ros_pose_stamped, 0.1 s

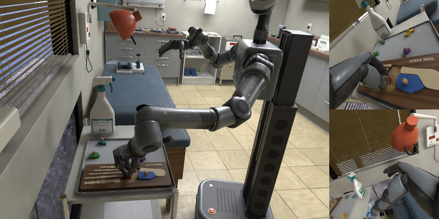R 479 -45 1130, 24 81 -54, 97 -18 17, 96, tips 17 -13 122, 29 106 124, 6 107 125, -18 107 121. L 523 629 860, 3 -3 -100, -79 61 -5, 2, tips 17 -37 123, 24 -56 124, 6 -54 124, -14 -42 56. Camera 333 1336 1414, 10 -91 -40, -99 -14 6
right_pose: {position: {x: 0.4786, y: -0.0454, z: 1.1305}, orientation: {x: -0.648, y: -0.593, z: -0.409, w: 0.247}}
right_gripper: {position: 0.0960}
right_thumb: {thumb_x: 0.0168, thumb_y: -0.0127, thumb_z: 0.1219}
right_index: {index_x: 0.0291, index_y: 0.1059, index_z: 0.1235}
right_middle: {middle_x: 0.0056, middle_y: 0.1070, middle_z: 0.1246}
right_ring: {ring_x: -0.0180, ring_y: 0.1068, ring_z: 0.1211}
left_pose: {position: {x: 0.5231, y: 0.6295, z: 0.8599}, orientation: {x: -0.442, y: 0.897, z: -0.022, w: 0.008}}
left_gripper: {position: 0.0017}
left_thumb: {thumb_x: 0.0166, thumb_y: -0.0365, thumb_z: 0.1230}
left_index: {index_x: 0.0243, index_y: -0.0556, index_z: 0.1239}
left_middle: {middle_x: 0.0056, middle_y: -0.0540, middle_z: 0.1240}
left_ring: {ring_x: -0.0135, ring_y: -0.0424, ring_z: 0.0564}

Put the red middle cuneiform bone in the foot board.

right_pose: {position: {x: 0.4789, y: -0.0451, z: 1.1305}, orientation: {x: -0.648, y: -0.593, z: -0.409, w: 0.247}}
left_pose: {position: {x: 0.5233, y: 0.6298, z: 0.8590}, orientation: {x: -0.442, y: 0.897, z: -0.022, w: 0.008}}
left_gripper: {position: 0.0044}
left_thumb: {thumb_x: 0.0166, thumb_y: -0.0346, thumb_z: 0.1231}
left_index: {index_x: 0.0243, index_y: -0.0566, index_z: 0.1240}
left_middle: {middle_x: 0.0056, middle_y: -0.0559, middle_z: 0.1239}
left_ring: {ring_x: -0.0135, ring_y: -0.0411, ring_z: 0.0564}
